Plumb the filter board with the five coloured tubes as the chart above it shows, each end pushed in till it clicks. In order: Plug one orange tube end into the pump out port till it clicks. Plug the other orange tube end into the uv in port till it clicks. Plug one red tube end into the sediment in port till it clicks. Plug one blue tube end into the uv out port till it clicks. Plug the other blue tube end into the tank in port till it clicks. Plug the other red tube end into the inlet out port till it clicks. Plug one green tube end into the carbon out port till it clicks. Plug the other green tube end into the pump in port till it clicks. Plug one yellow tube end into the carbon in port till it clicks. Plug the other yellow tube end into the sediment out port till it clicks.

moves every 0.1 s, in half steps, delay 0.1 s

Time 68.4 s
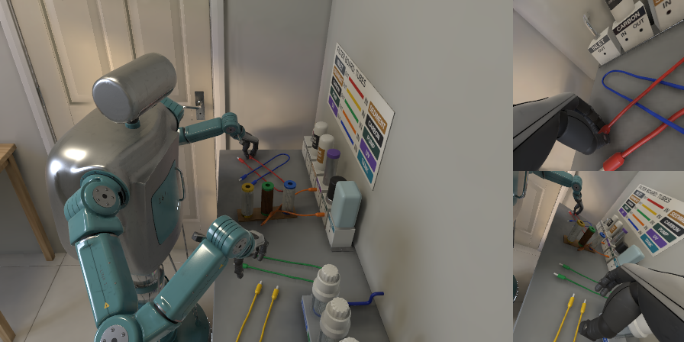C535 R501683409500600500555500583058t515510624i521583625m504583625e441671350 L499722600498600502425500434008t515464624i520440625m505441625e411693580

L510420490500514500500
L522416480500530500500
L533422467501546502500
L543446460503556500500
L547472455503560500500
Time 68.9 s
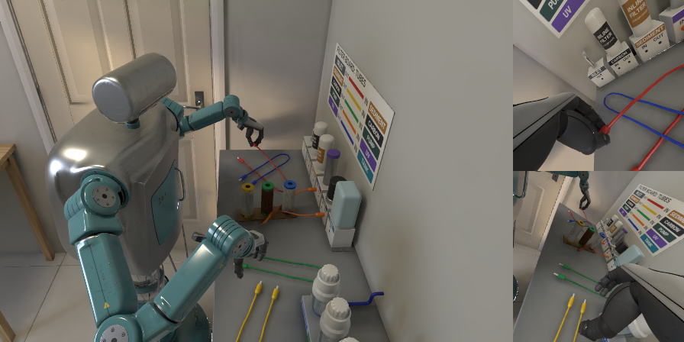C535 R501683409500600500555500583058t515510624i521583625m504583625e441671350 L506703594498600504408500460008t516464624i520440625m505441625e419685589

L547486455503562500500
L547490455503562500500
L545494456502562499500t504463480i500525488
L543498457502562499500
L543506460502560499500
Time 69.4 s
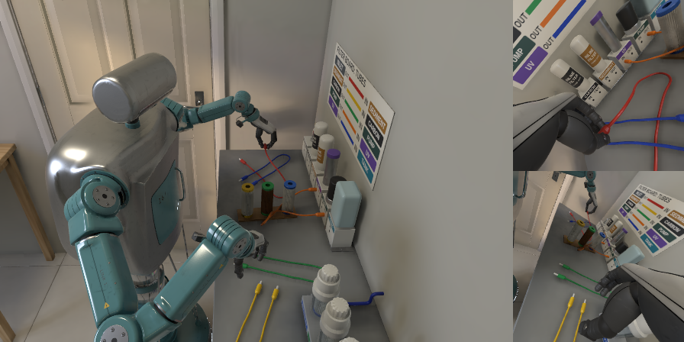C535 R501683409500600500555500583058t515510624i521583625m504583625e441671350 L517701583500600507400500510008t515464624i520440625m505441625e426679594

L541514464502560499500
L539518465502562499500
L538520466500562497500
L539520465502562496500
L538520464502562496500
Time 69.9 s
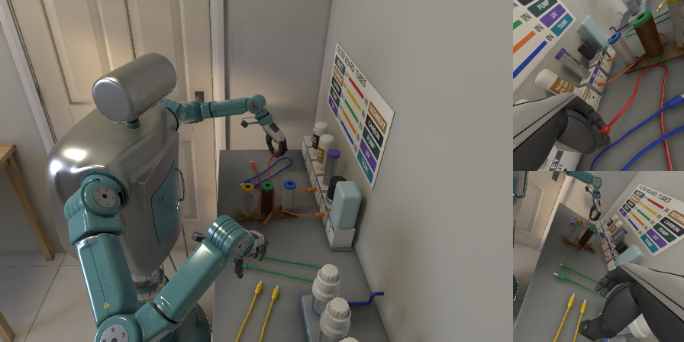C535 R501683409500600500555500583058t515510624i521583625m504583625e441671350 L528706573506600508424499565008t515464624i520440625m505441625e440670598

L538518466502562496500
L538520466500562497500
L538520466500562497500
L539520465500560497500
L545524466502558496500
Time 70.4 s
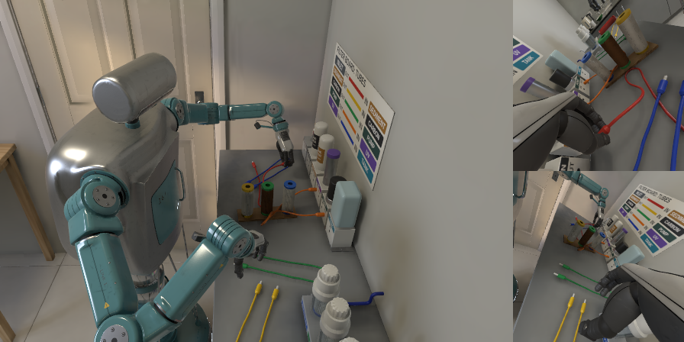C535 R501683409500600499555500583058t515510624i521583625m504583625e441671350 L537710565511599504464500593008t515464624i520440625m505440625e455670593

L550528470502552496500
L555532484500534497500
L555530495
L547520501
L534510503502500499500
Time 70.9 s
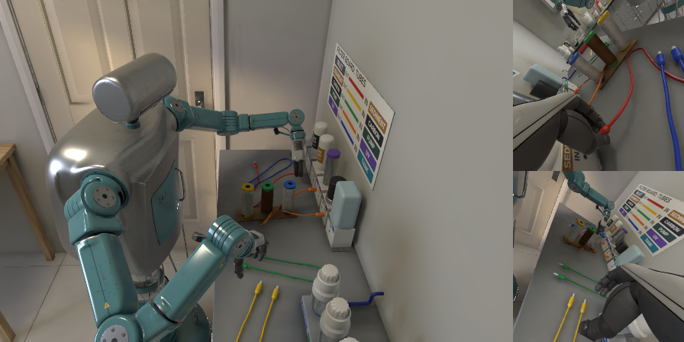C535 R501683409500600500555500583058t515510624i521583625m504583625e441671350 L551718560513599500495500600008t515464624i520440625m505441625e476673578

L519502503
L508500501
hold
hold
L510500503
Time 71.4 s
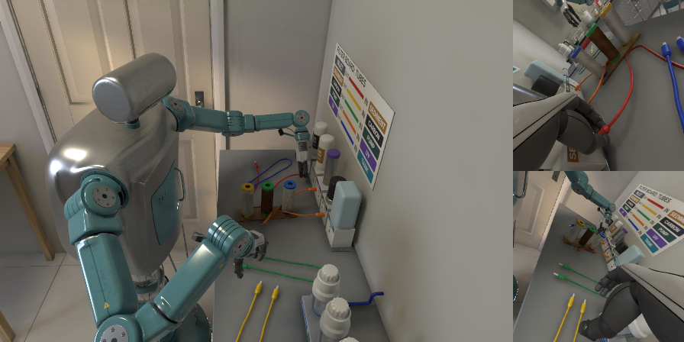C535 R501683409500600500555500583058t515510624i521583625m504583625e441671350 L554718560513599501495500600008t515464624i520440625m505441625e481671574

L518498505500502497500
L519498503
L514498502
L511498502
L511496502500500497500
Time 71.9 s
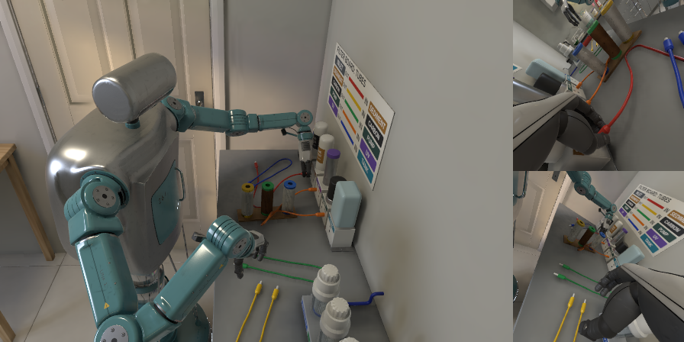C535 R501683409500600500555500583058t515510624i521583625m504583625e441671350 L558718561514599501496500600008t516463624i520440625m505440625e485668571

L510496503
Lt502464480
hold
hold
L508498501
L511498502499498496500
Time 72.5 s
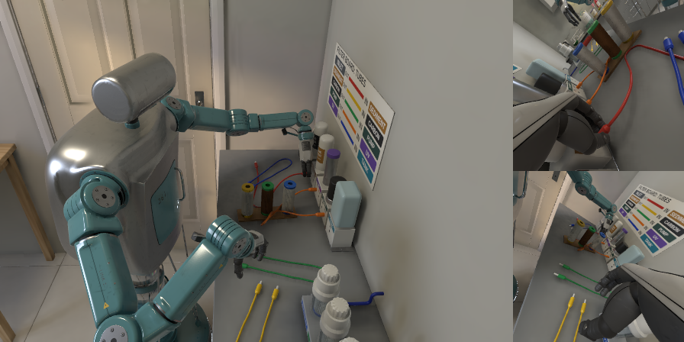C535 R501683409500600500555500583058t515510624i521583625m504583625e441671350 L558718561515599501496500600008t516463624i521440625m505440625e486667570

hold
hold
hold
hold
L506496501
L508494501
